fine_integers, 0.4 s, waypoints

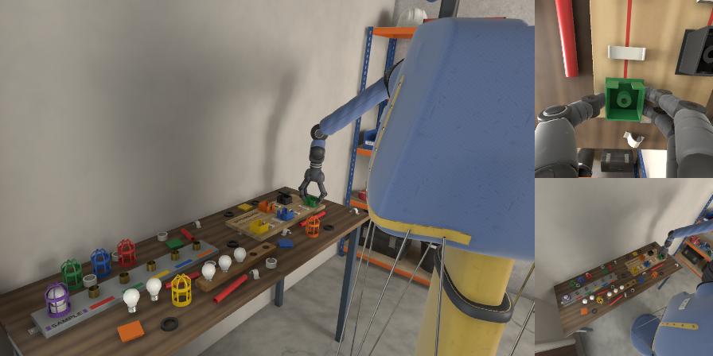R 383 -795 46, 1 -1 -100, 89 -45 2, 51, tips 0 -37 175, 15 37 177, -15 37 177. Base. Camera 239 964 744, 21 -92 -32, -97 -23 5
38311,-79492,4553,26623,16368,88,5102,0,-3661,17496,1517,3688,17702,-1517,3694,17706,0,0,0

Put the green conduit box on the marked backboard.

38375,-79434,4863,26627,16377,79,3633,0,-317,16374,1517,1040,17015,-1517,1047,17018,16,-19,2
